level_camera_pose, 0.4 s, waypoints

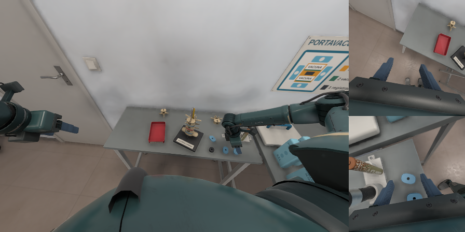R 357 585 333, 49 87 -11, -20 -1 -98, 66. L -366 306 228, -6 90 43, 99 1 12, 66. Base. Camera 646, 0 72 70, 100 0 0
R589646333549587489480499402066 L408577307494590543599501512066 B500500500

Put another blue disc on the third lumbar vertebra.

R592658332549587489480499402060
